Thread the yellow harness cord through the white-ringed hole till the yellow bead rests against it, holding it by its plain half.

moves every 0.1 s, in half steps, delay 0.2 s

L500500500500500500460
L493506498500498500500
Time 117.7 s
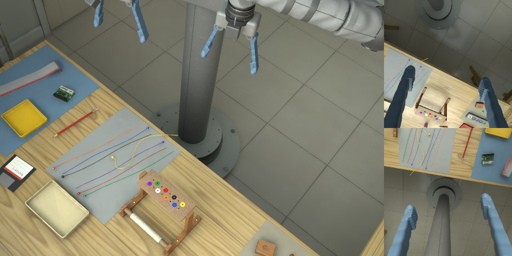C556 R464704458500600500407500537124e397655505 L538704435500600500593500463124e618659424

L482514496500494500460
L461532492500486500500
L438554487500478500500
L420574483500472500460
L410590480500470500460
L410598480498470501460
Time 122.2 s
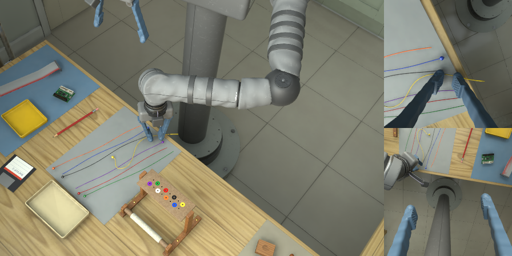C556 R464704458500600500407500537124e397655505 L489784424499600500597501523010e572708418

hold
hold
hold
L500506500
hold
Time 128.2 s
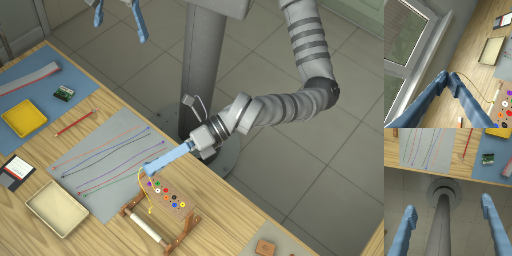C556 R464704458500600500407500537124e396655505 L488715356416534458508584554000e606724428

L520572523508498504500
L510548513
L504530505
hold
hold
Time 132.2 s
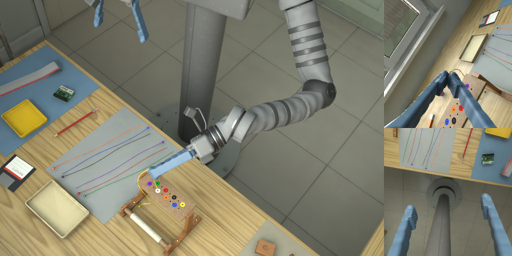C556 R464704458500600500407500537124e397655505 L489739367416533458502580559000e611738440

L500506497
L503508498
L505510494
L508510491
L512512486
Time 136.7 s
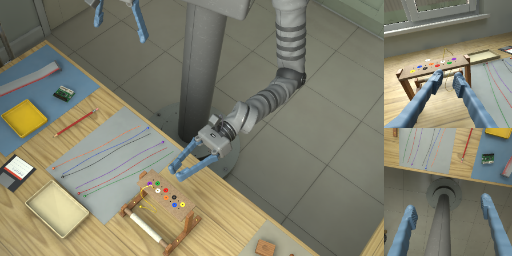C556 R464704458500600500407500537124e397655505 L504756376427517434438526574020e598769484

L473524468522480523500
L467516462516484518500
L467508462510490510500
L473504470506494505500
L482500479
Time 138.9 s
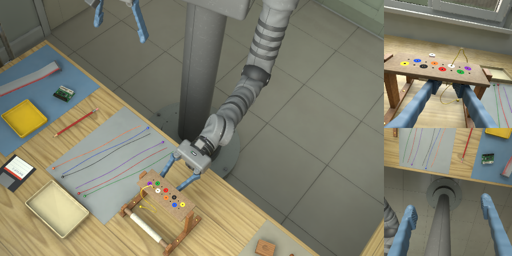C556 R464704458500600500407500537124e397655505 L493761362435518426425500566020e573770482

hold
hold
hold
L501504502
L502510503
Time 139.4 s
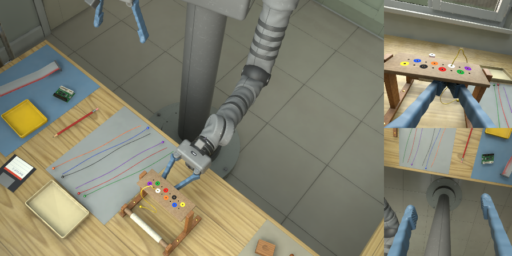C556 R464704458500600500407500537124e397655505 L493761362435518426425500566000e573770482

L504522505
L506532508
L515536516
L526536531
L541528549
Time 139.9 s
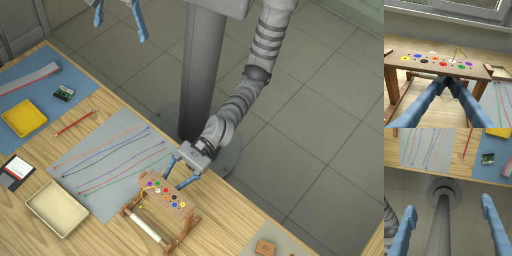C556 R464704458500600500407500537124e397655505 L494764363435518426425500566000e574770483

L555520564
L566512575
L571508582
L571508585
L571508585
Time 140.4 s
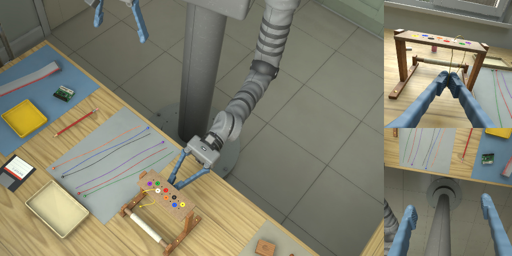C556 R464704458500600500407500537124e397655505 L503770373436518426424500566000e583772494

L569508583
L571508582
L571508582
L568508581
L562506573
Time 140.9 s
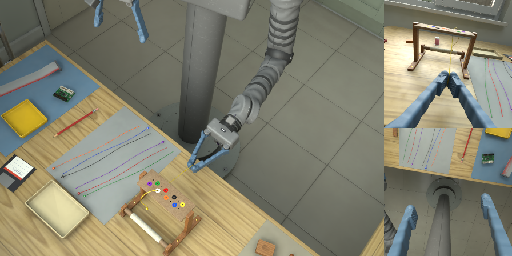C556 R464704458500600500407500537124e396655505 L519771392436518426424500566000e602770516

L554506562e577464553
L541506549
L530504537
L521502524
L514502515
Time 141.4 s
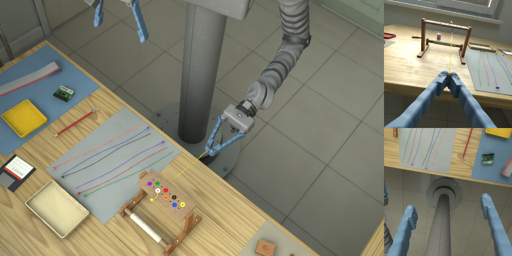C556 R464704458500600500407500537124e397655505 L531773406435518426425500566000e617763527

hold
L502500503
hold
hold
hold
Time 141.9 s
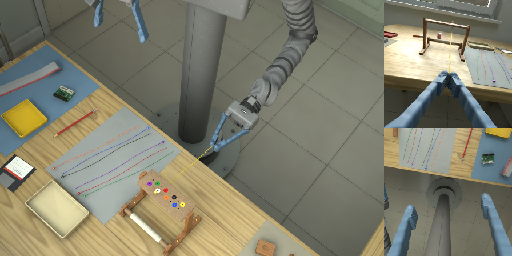C556 R464704458500600500407500537124e397655505 L534773409435518426425500566000e619761529

hold
hold
hold
hold
L504502505
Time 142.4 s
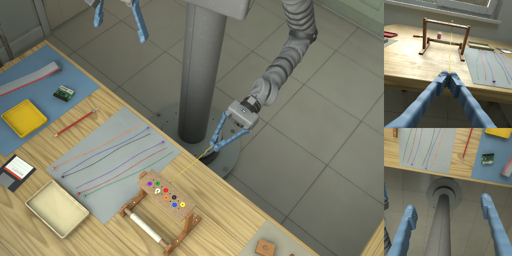C556 R464704458500600500407500537124e397655505 L534773409435518426425500566000e619761529

L506504508
L510504510
L510504510
hold
hold
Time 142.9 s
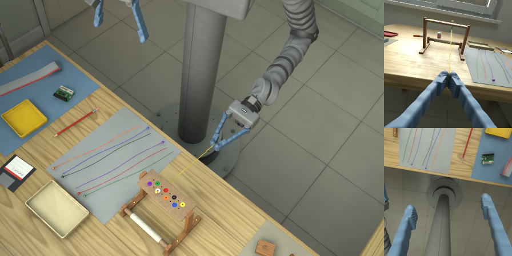C556 R464704458500600500407500537124e397655505 L534773410435518426425500566000e621761529

hold
hold
L500500500500500500540
L500500500500500500540
L500500500500500500540
L500500500500500500540
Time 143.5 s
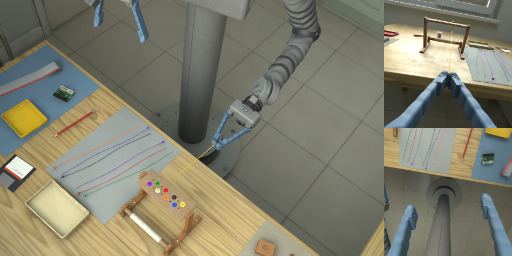C556 R464704458500600500407500537124e397655505 L535774411435518426425500566000e622760530

L500500500500500500522
hold
L501496502
L502490503
L505478506
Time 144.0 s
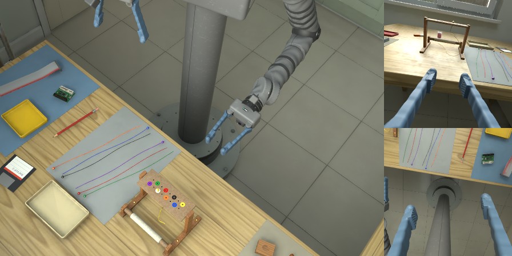C556 R464704458500600500407500537124e397655505 L535774411435518426425500566045e622760530

L506462508
L510448510
L511440512
L508446511
L506458508
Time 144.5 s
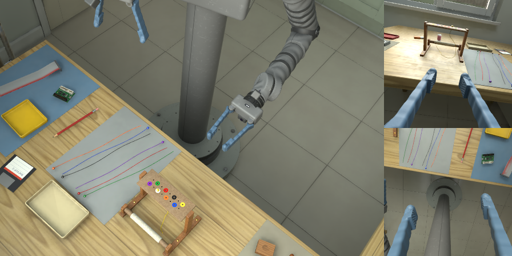C556 R464704458500600500407500537124e397655505 L536768412435518426425500566045e621759532

L504474505
hold
hold
hold
hold
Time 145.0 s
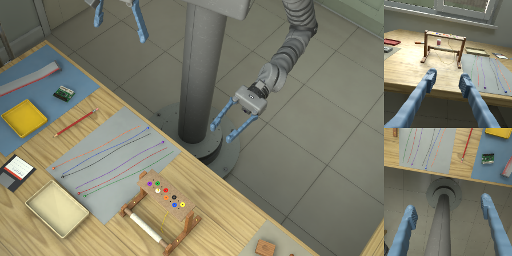C556 R464704458500600500407500537124e397655505 L538760414435518426425500566045e620759535

hold
hold
hold
hold
hold
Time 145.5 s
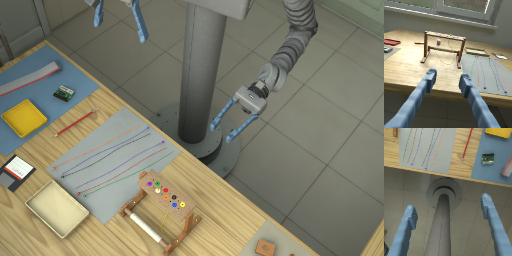C556 R464704458500600500407500537124e397655505 L538760414435518426425500566045e620759535

hold
hold
hold
hold
hold
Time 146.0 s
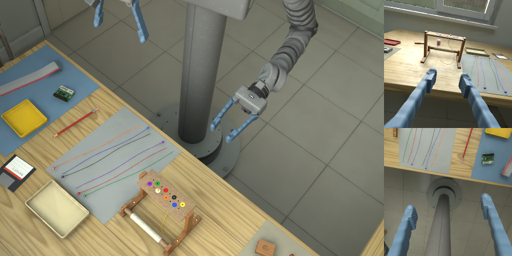C556 R464704458500600500407500537124e397655505 L538760414435518426425500566045e620759535

done
